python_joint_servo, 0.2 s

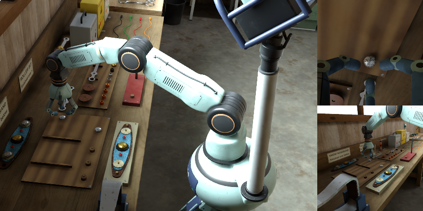R joints 27 55 55 4 64 -5, 577 -298 31, 0 0 -100, 92 -39 0, 38, tips 0 -27 132, 23 13 132, -24 14 133. Torso joints 273. Base. Camera 379 1095 1090, -12 -80 -59, -99 9 8
arm.servo_j([0.463, 0.954, 0.955, 0.065, 1.112, -0.087])
arm.gripper.move(0.038)
arm.move_thumb(0.000, -0.027, 0.132)
arm.move_index(0.023, 0.013, 0.132)
arm.move_middle(-0.024, 0.014, 0.133)
torso.move(0.273)
base.move(0.000, 0.000, 0.000)

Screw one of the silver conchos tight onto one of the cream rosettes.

arm.servo_j([0.461, 0.975, 0.954, 0.065, 1.091, -0.085])
arm.move_index(0.024, 0.013, 0.132)
arm.move_middle(-0.023, 0.014, 0.133)
